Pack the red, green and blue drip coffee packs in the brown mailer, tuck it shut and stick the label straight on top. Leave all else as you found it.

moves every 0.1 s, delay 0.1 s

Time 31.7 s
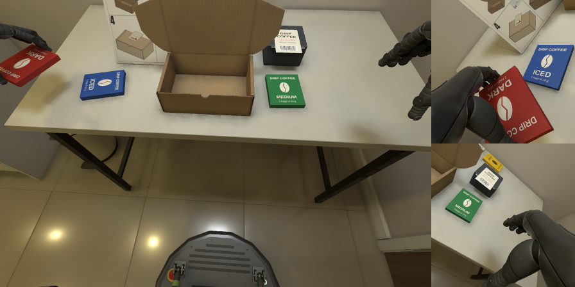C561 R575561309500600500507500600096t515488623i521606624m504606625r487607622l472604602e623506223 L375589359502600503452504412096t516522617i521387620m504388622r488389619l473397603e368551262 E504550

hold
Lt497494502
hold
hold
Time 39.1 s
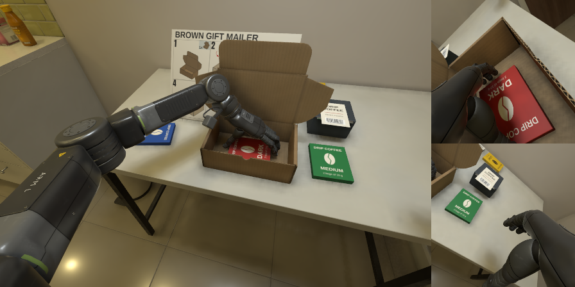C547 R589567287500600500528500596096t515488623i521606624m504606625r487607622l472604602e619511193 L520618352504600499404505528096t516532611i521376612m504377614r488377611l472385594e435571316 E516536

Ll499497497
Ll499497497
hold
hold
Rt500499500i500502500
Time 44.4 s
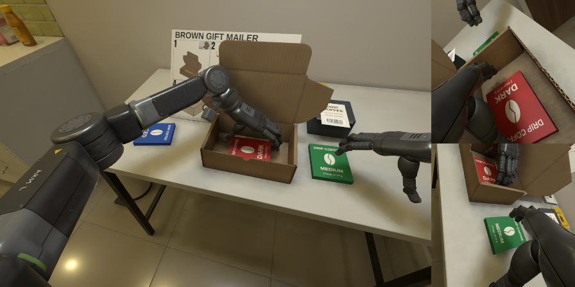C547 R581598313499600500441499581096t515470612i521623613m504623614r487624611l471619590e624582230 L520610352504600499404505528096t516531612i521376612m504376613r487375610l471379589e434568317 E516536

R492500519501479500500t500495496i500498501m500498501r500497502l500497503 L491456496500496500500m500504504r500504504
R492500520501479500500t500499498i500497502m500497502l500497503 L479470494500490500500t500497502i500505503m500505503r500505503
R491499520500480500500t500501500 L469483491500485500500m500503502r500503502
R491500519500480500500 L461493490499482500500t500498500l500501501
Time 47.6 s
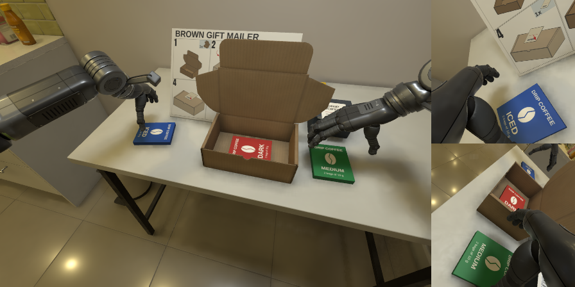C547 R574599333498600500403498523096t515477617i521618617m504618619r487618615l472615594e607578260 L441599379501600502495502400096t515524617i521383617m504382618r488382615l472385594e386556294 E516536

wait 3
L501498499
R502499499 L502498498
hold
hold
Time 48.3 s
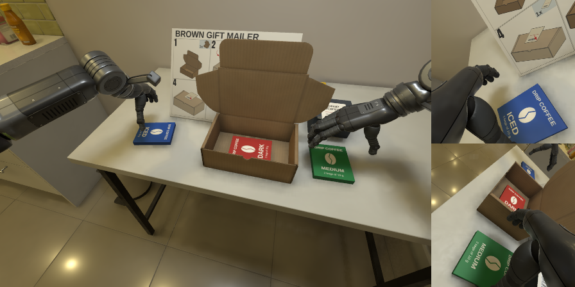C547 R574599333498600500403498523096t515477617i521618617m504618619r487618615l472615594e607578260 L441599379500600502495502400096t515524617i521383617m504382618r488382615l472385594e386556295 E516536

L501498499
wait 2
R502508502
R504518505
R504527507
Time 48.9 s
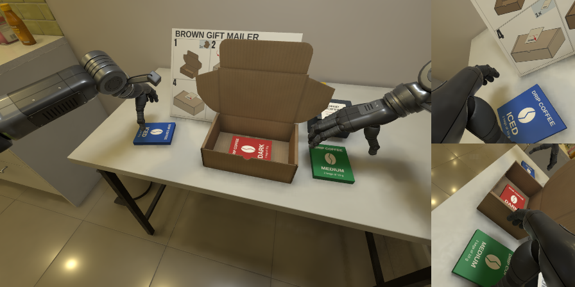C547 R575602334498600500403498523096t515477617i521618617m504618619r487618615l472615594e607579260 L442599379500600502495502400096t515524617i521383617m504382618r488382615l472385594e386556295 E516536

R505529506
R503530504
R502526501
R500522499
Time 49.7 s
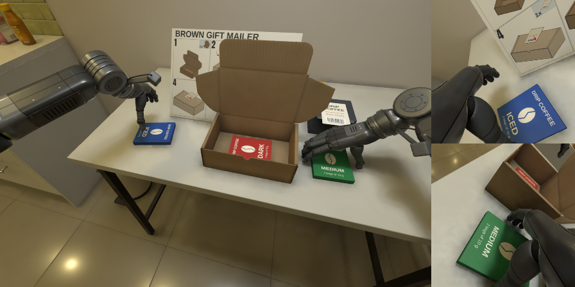C547 R576618336498600500403498523096t515477617i521618617m504618619r487618615l472615594e604585259 L442599379500600502495502400096t515524617i521383617m504382618r488382615l472385594e386556295 E516536

Rt500505503i500494504m500494504r500494504l500495504
Rt500511506i500488507m500488507r500488507l500490508
Rt500511506i500487507m500487506r500487506l500489508
Rt500508504i500486505m500487503r500487503l501491506
Rt500507502i500489502m500487501r500489501l501491505
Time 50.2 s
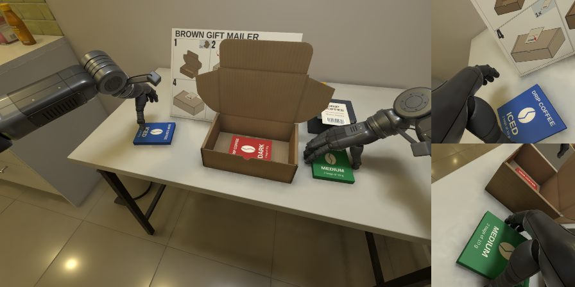C547 R576618337498600500403498523096t515486622i521606624m504608624r487606621l471605602e604585259 L442599379500600502495502400096t515524617i521383617m504382618r488382615l472385594e386556295 E516536

R501501498t500510502i500494501r500495500l500497501
Rt500508502i500496501m500503500r500499500l500497502
Rt500515504i500493502m500504501r500498500
Rt500520504i500488502m500501501r500496501
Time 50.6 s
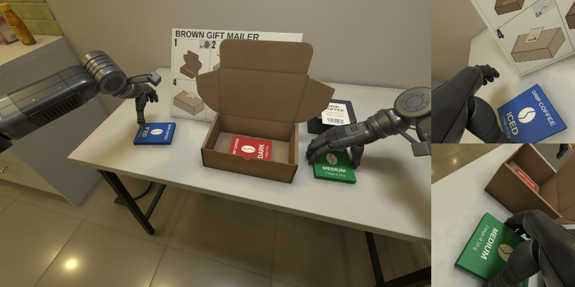C547 R576617336498600501403497523096t515489623i521601625m504602625r487601621l472599605e605585259 L442599379500600502495502400096t515524617i521383617m504382618r488382615l472385594e386556295 E516536

Rm500498501
Rt501522504i500484501m500493500l500497501
Ri499484502l500497502
Rm500494501
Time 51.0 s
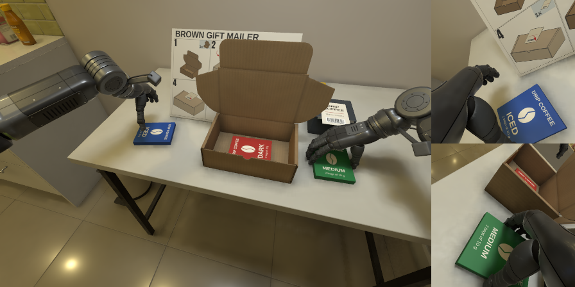C547 R576617337498600501403498523096t515490624i521600624m504602625r487601621l472596606e605585259 L442599379500600502495502400096t515524617i521383617m504382618r488382615l472385594e387556295 E516536

hold
hold
R500492496
R498481493e506492498
R497469491
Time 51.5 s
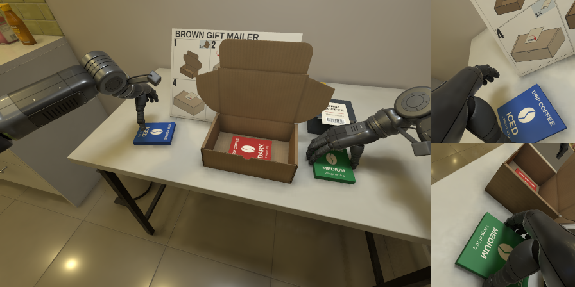C547 R576616336498600500403498523095t515490624i521600625m504601626r487601622l472595607e605584259 L442599379500600502495502400096t515524617i521383617m504382618r488382615l472385594e386556295 E516536

R495464490
R490459491t499522504i500485502m501497500
R483457493
R473459495500501500500
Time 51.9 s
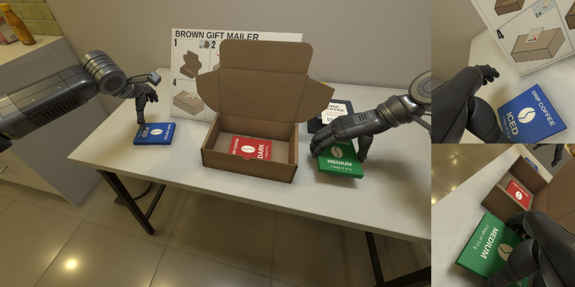C547 R574604333498600500403498523096t515490624i521600625m504601626r487600622l472595607e607580259 L442599379500600502495502400096t515524617i521383617m504382618r488382615l472385594e386556295 E516536

R463464497
R454474501500502500500
R449485506
R447494512500502501500
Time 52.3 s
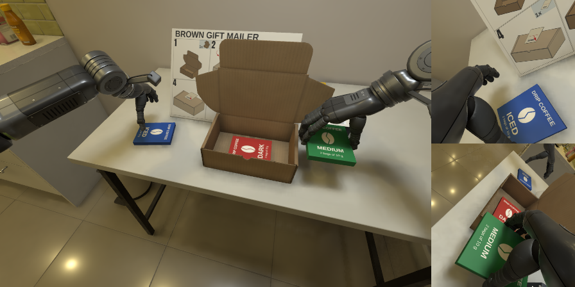C547 R558590333498600500403498525096t515490624i521600625m504601625r487601622l472595607e602576265 L442599379500600502495502400096t515524617i521383617m504382618r488382615l472385594e386556295 E516536

R448498516e472494522
R450500519500502500500
R451500521
R453501521t499521504m500497500r501496501
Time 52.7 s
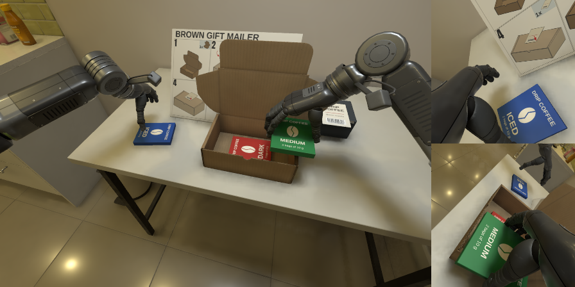C547 R538590340498600500404498527096t515490624i521600625m504601625r487601622l472595607e590573274 L442599379500600502495502400096t515524617i521383617m504382618r488382615l472385594e387556295 E516536

R459500520501501500500
R468500516
R478500511
R489499505501501501500
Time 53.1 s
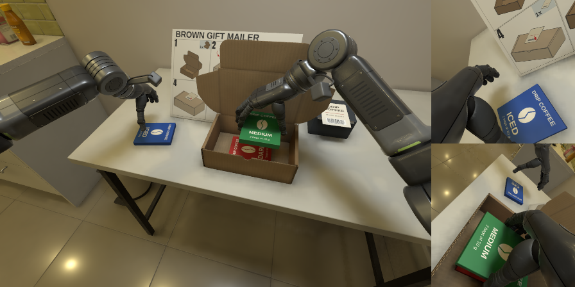C547 R523590348499600500404499528096t514490623i521600625m504601625r488601622l472595607e579570280 L442599379500600502495502400096t515524617i521383617m504382618r488382615l472385594e387556295 E516536

R496499501
hold
hold
hold
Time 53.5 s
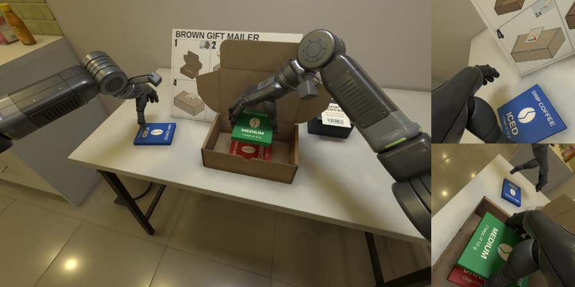C547 R520590349498600500404498528096t514490623i521600625m504601625r488601622l472595607e578570281 L442599379500600502495502400096t515524617i521383617m504382618r488382615l472385594e387556295 E516536

R501510499t501521504i499484502r500497501
R502522499
R502534499
R501537499
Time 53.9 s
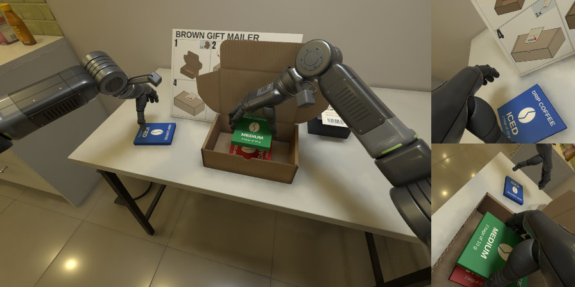C547 R521598349498600500404498528096t515490624i521600625m504601625r488601622l472595607e578575279 L442599379501600502495502400096t515524617i521383617m504382618r488382615l472385594e387556295 E516536

R500535499
R500529498
R501522498
R501516498t500515503i500488502r500498500
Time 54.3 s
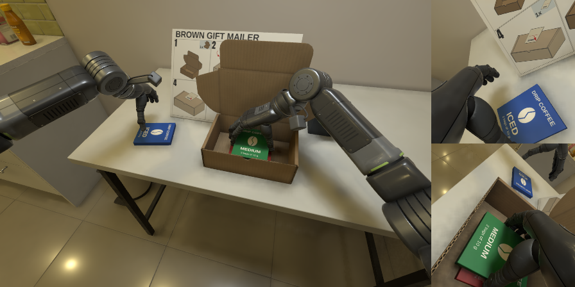C547 R521609349498600500404498528096t515490624i521600625m504601625r488601622l472595607e578580278 L442599379500600502495502400096t515524617i521383617m504382618r488382615l472385594e387556295 E516536

R501509499t500505501i500496501m500499500r500499500
Rt500499500i500501500m500501500r500501500
Rt500499500i500502500m500502500r500502500l500501499
Rt500499500i500502500m500503500r500502500l500502499
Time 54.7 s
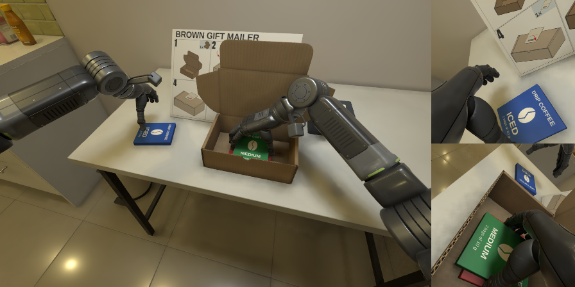C547 R521613349498600500404498528096t515487623i521602624m504602625r488602622l472595607e578583277 L442599379500600502495502400096t515524617i521383617m504382618r488382615l472385594e387556295 E516536

Rt500499500i500502500m500503500r500503500
Rt500496498i500502500m500506499r500506499l500504499
Rt500492495i500510496m500508497r500508497l500507496
Rt500494496i500508496r500507497l500510494
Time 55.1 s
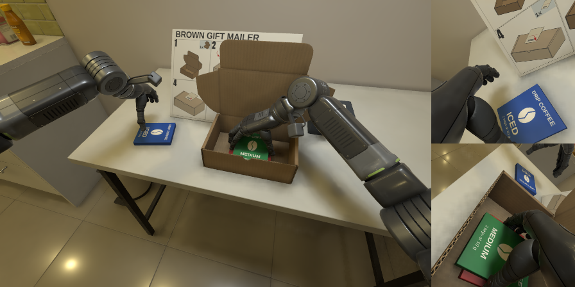C547 R521613349498600500404498528096t515484621i521605624m504607625r488607622l472599605e578583277 L442599379500600502495502400096t515524617i521383617m504382618r488382615l472385594e387556295 E516536

Rt500499499i500505497
Rt500503501
Rl500504497
Rl500503498
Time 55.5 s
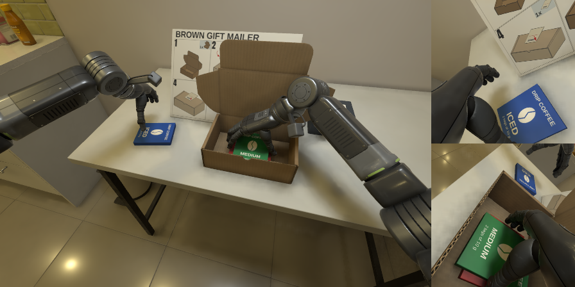C547 R521613349498600500404498528096t515483621i521612621m504612622r488612619l473605602e578583277 L442599379500600502495502400096t515524617i521383617m504382618r488382615l472385594e387556295 E516536

hold
hold
hold
R500488499 L501507497
R500475499l499502498 L501517495
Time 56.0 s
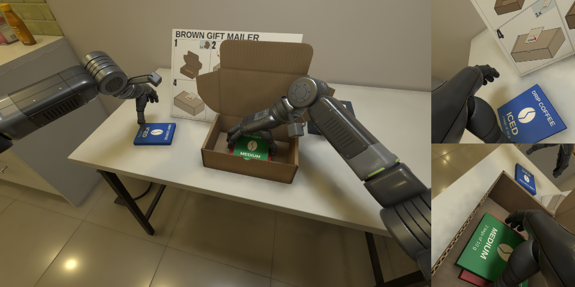C547 R521612349498600500404498528096t515483620i521612621m504612622r488612619l473606601e578582277 L442600379501600502495502400096t515524617i521383617m504382618r488382615l472385594e387557295 E516536

R500459499e501477508 L500527493500499501500
R502453497t500501501i500498501m500497502r500496502l499497502 L500529494
R507457494499504502500t500506504i500493504m500491503r500491503l499493504 L501529495e500505500
R512467490497508504500t500510505i500490505m500488503r500487502l500490505 L501525497
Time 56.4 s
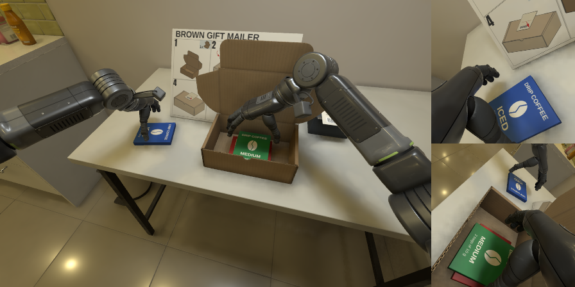C547 R521596348497600500405497530096t515484621i521610622m504609624r488608621l472602603e580574279 L442611377500600502496502400096t515524617i521383617m504382618r488382615l472385594e386559294 E516536

R519479485495512507500t500511503i500488503m500488501r500489501l500491504 L501520499
R523486482495514509500t500512502i500489502m500489501r500489500l500493503 L501515499t500499501i500502502m500503502r500503502l500503502
R526491480494516510500t500509500i500489500m500488500r500488500l500492503 L501508499t500491505i500507505m500509505r500509505l500508506
R526492480494517510500t500511500i500489500m500488500r500488500l500488502 L500502499t500488506i500511507m500512506r500513506l500511508
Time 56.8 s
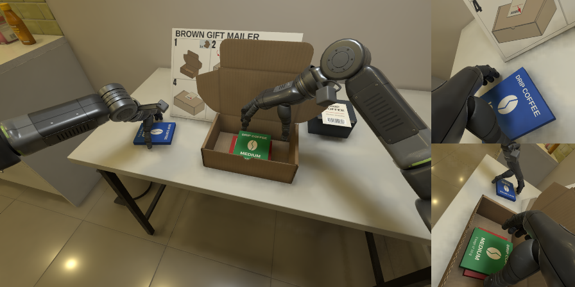C547 R529590342486599495412490547081t515498624i521595626m504594626r488593621l472592608e590578273 L442618376500600502496502400096t515522618i521385619m504385620r488385617l472389597e386561294 E516536

R527491480494517510500t500511500i500490500m500488500r500488500l501485501 L500499499i500513507m500512505r500512505l500510507
R528492481494517509500t500512500i500489500m500488500r500488500l500489500 Lt500492503i500514504m500511502r500511502l501509506
R529492482494517509500t500512500i500489500m500488500r500488500l500490499 Lt500490502i500511502m500511501l501507504
R529492484494516509500t500511500i500489500m500488500r500488500l500496500e526507473 Lt500497501i500498500m500498500r500501500l500501500
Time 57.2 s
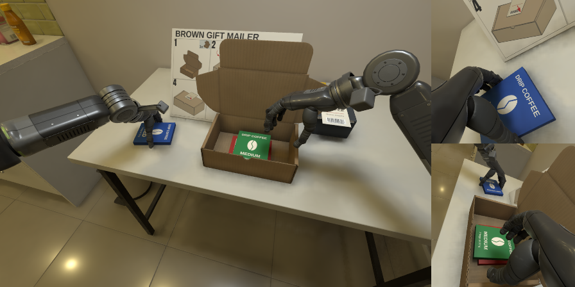C547 R539587335472596493427484567053t515512624i521581626m504578626r488578622l472576609e601583264 L442617377500600502496502400096t515512623i521399625m504398625r488399621l472401605e386561294 E516536

R531493485494516510500t500510500i500488500m500494500r500495500l500496500 Lt500490502i500499500m500496500
R532493486495516510500t500509500i500494500m500495500r500496500 Lt500483503i499505502m500497500
R533494487494516510500t500503500i500495500 Li499510503m500502500r500503501
R533493489494516510500t500504500 Lt500479504i499516503m500510501l499497499
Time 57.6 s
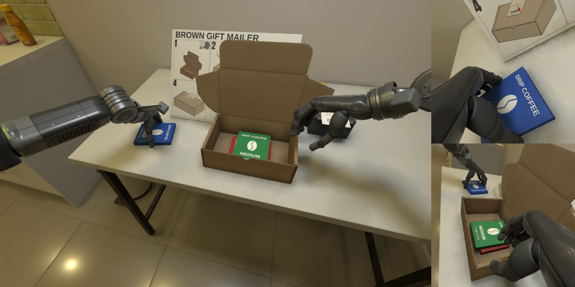C547 R549585330460591494444481580034t515522624i521571626m504571626r488571622l472572609e608585255 L442618377500600502496502400096t515509623i521396625m504395625r488397621l473402606e386561294 E516536

R534493492494517509500t500503499i500496499m500498499 Lt501479504i500516503r500504501l500502501
R534493495495517509500t500502500i500499500m500499500
R534493499495517509500 Lt501478504m500505501
R533494503494516510500
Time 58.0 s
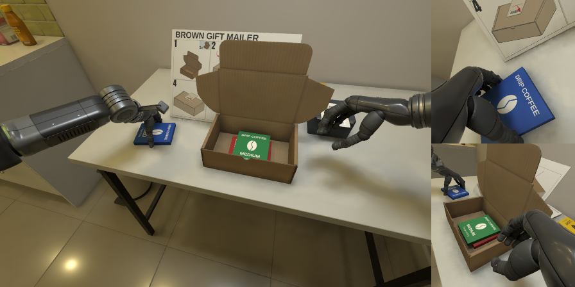C547 R563582328446584499469482593030t515524624i521569626m504569625r488570622l472572609e616587243 L442618377500600502496502400096t515510624i521399625m504399625r488399622l473404607e386561294 E516536

R531493508494516510500i500501500
R529493512494516510500
R526492517495517509500
R523491522495517509500
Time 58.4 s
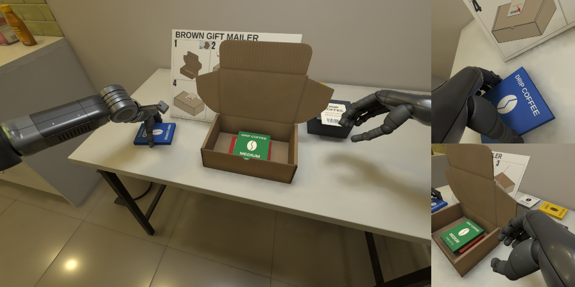C547 R573579332437577504489486598030t515524624i521569626m504569626r488570622l472572609e618587240 L442617377500600502496502400096t515510624i521399625m504399625r488399622l473404607e386561295 E516536

R519490527495517509500
R515490531494516509500
R510490532495516509500
R506490532495515508500
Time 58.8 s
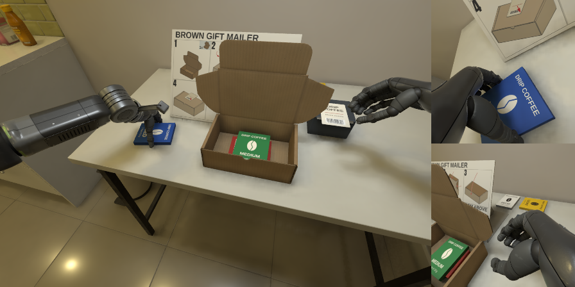C547 R580576343429569513513494599030t515524624i521569626m504569626r488570622l472572609e616585244 L442617377500600502496502400096t515510624i521399625m504399625r488399622l473404607e386561295 E516536

R503491526496512506500
R501493519498508504500
R501496510499505502500
hold
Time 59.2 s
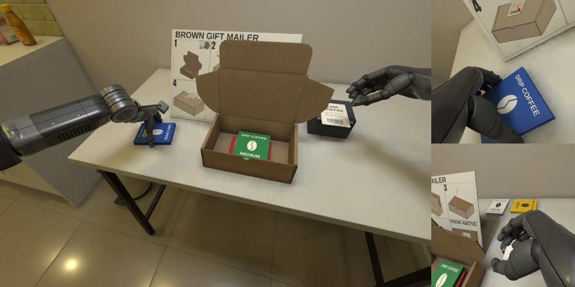C547 R581573353426564521528500596030t515524624i521570626m504569626r488570622l472572609e613582251 L442617377500600502496502400096t515510624i521399625m504399625r488399622l473404607e386561294 E516536

hold
hold
hold
L500489499
L501477498
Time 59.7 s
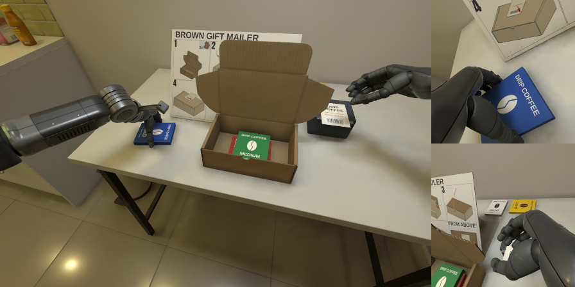C547 R581573353426564521528500596030t515524624i521570626m504569626r488570622l472572609e613582251 L441617377499600501496501400096t515509624i521399625m504399625r488399622l473404607e386561294 E516536

L506465496
R500498498 L512463490500502500500
L524464483500503500500
L535465476500505500500
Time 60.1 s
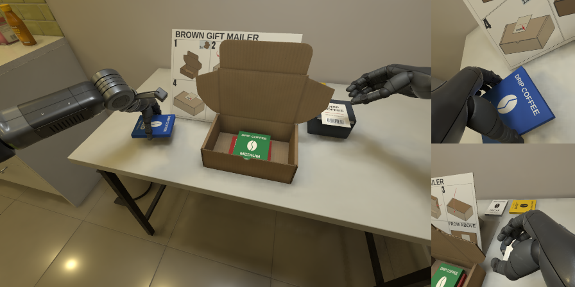C547 R581572353427564521528500596030t515524624i521570626m504569626r488570622l472572609e613582251 L446604374500600502494502400096t515509624i521398625m504399625r488399622l473404607e386557294 E516536

L544469473500505500500
L547473473500505500500e516490515
L551478474500505500500e521490519
L552481475500504500500e526491521
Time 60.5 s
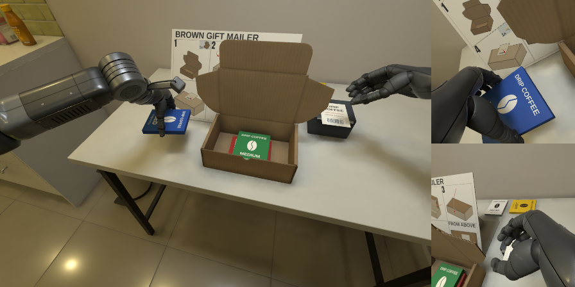C547 R581573353426564521528500596030t515524624i521570626m504569626r488570622l472572609e613582251 L461594365500600502488502401096t515509624i521398625m504399625r488399622l473404607e389555298 E516536

L554486476499504500500e531493523
L555488478500504500500t500479503
L556492480500504500500
L558493482500504500500
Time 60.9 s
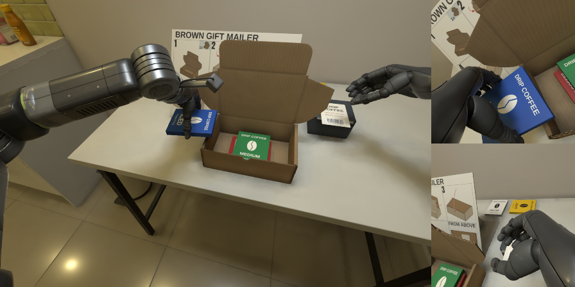C547 R581573353426564521528500596030t515524624i521570626m504569626r488570622l472572609e613582251 L485589355500600502482502402095t515509624i521398625m504399625r488399622l473404607e404552308 E516536

L558496485499505500500e546494521
L558499488500505499500
L556502493500505499500
L553504496500505500500
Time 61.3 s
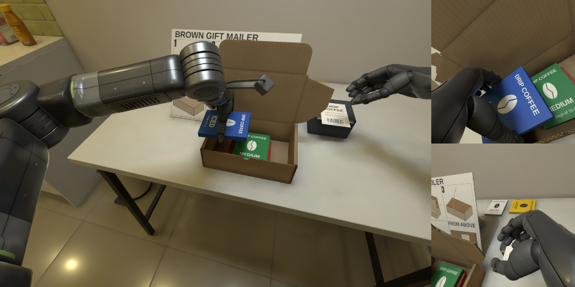C547 R581573353426564521528500596030t515524624i521570626m504569626r488570622l472572609e613582251 L504588351500600502477502403095t515509624i521399625m504399625r488399622l473404607e418550314 E516536

L542504500500504500500
L529503501501503499500
L515501502501502499500
hold
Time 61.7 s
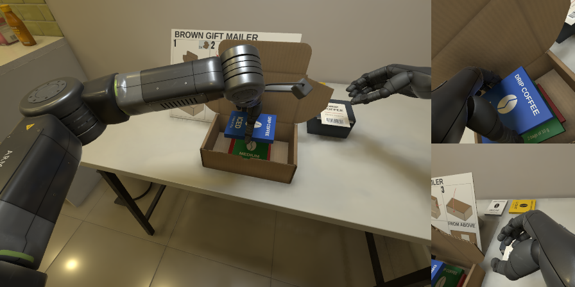C547 R581573353426564521528500596030t515524624i521570626m504569626r488570622l472572609e612582251 L520590351500600502472502404095t515509624i521399625m504399625r488399622l473404607e434551318 E516536

hold
L498499499t499480503
hold
L498504499
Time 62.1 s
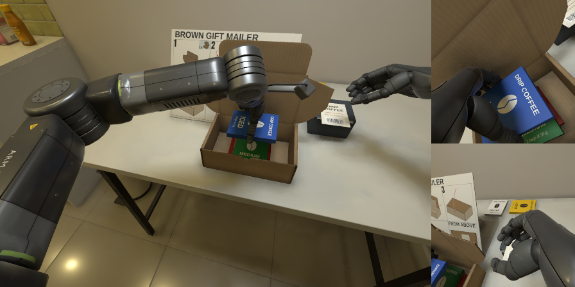C547 R581573353426564521528500596030t515524624i521570626m504569626r488570622l472572609e613582251 L520590351500600502471502404095t515509624i521399625m504399625r488399622l473404607e434551318 E516536

L497513499e498504500
L496523498
L497530499
L498530499
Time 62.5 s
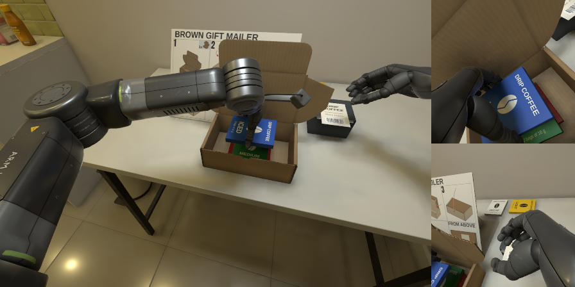C547 R581573353426564521528500596030t515524624i521570626m504569626r488570622l472572609e613582251 L520598351500600502471502404095t515509624i521399625m504399625r488399622l473404607e433555318 E516536

L499526499
L499519499
L499516499
L499510499t500490502i500507501m500503500r500502500
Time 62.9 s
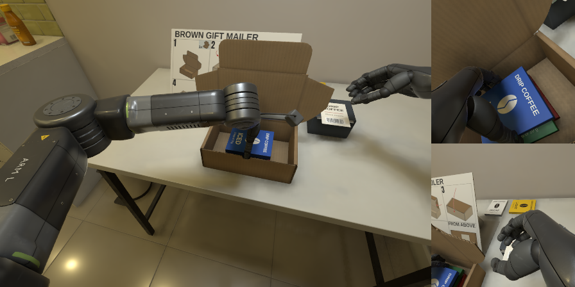C547 R581572353426564521528500596030t515524624i521570626m504569626r488570622l472572609e613582251 L520606350500600502471502404095t515509624i521399625m504399625r488399622l473404607e433559317 E516536

Lt500501500i500501500m500501500r500500501
Li500499500m500499500r500499500l500499500
Lt500501500i500498500m500498500r500498500l500498499
Li500498500m500497500r500497500l500498499
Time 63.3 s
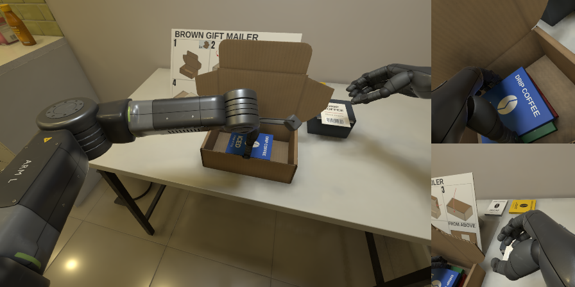C547 R581572353426564521528500596030t515524624i521570626m504569626r488570622l472572609e613582251 L520609350500600502471502404096t515513623i521396625m504397625r488397622l473404607e432561317 E516536

Lt500501500i500498500m500497500r500497500l500497498
Lt500505497i500494497m500493498r500493498l500492496
Ll499487493
Lt500503498l499490494
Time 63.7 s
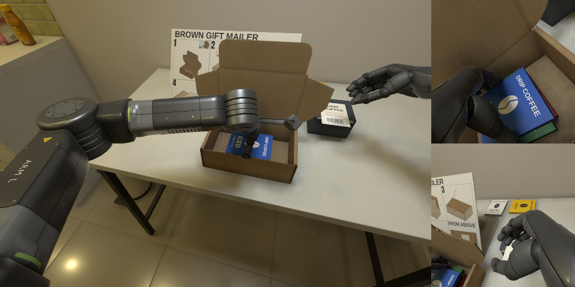C547 R581572353426564521528500596030t515524624i521570626m504569626r488570622l472572609e613582251 L520609350501600502471502404096t515516621i521394624m504392624r487392621l473401605e432560317 E516536

Li500496498l499494496
Lt500499501i500497498l499497498
hold
hold
Li500496498l499497498
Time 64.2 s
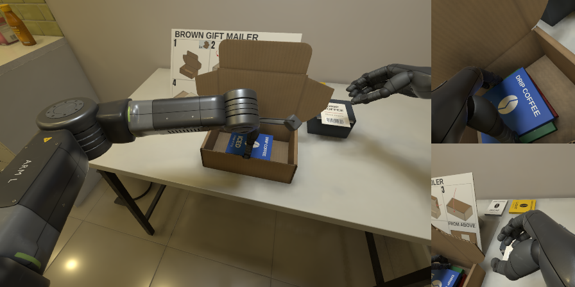C547 R581572353426564521528500596030t515524624i521570626m504569626r488570622l472572609e613582251 L520609350500600502471502404096t515517621i521395624m504391624r487390620l472393601e432560317 E516536

Lt500499500
hold
Ll500499499
Lm500498500
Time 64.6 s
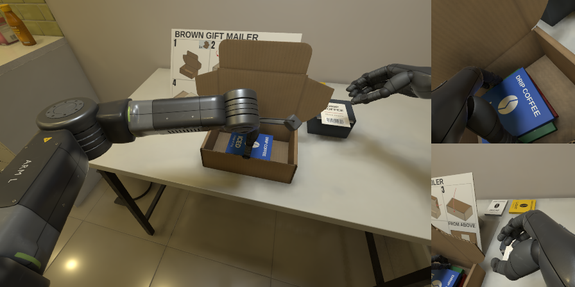C547 R581572353426564521528500596030t515524624i521570626m504569626r488570622l472572609e613582251 L520609350500600502471502404096t515515621i521394624m504391624r487390620l472392600e432560317 E516536

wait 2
Ll499497498
hold
L498499500
Lm500499499
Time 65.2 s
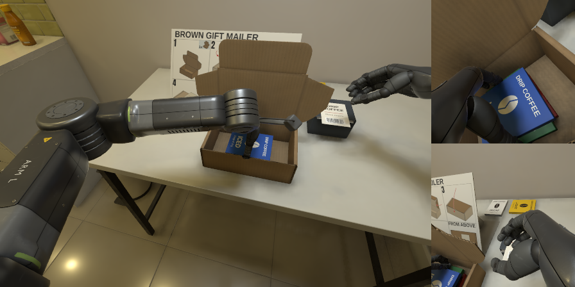C547 R581572353426564521528500596030t515524624i521570626m504569626r488570622l472572609e613582251 L520609350500600502471502404096t515515621i521394624m504390624r487390620l472392600e432560317 E516536

Ll500499499
hold
L499499500
Ll499497498
